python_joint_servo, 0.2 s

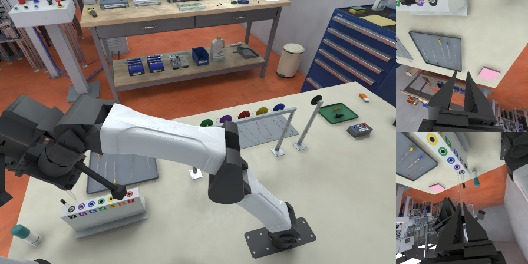R joints 72 39 37 62 92 0, 229 214 218, 23 63 -74, -95 32 -2, 6. L joints -11 -5 103 66 70 -17, 337 308 153, 32 -29 -90, 18 95 -24, 22. Camera -82 -20 647, 68 -17 -72, -24 -97 0
right.servo_j([1.261, 0.683, 0.638, 1.081, 1.597, 0.000])
right.gripper.move(0.006)
left.servo_j([-0.200, -0.083, 1.792, 1.159, 1.217, -0.289])
left.gripper.move(0.022)

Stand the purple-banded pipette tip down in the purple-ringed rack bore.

right.servo_j([1.261, 0.705, 0.641, 1.080, 1.598, 0.000])
right.gripper.move(0.004)
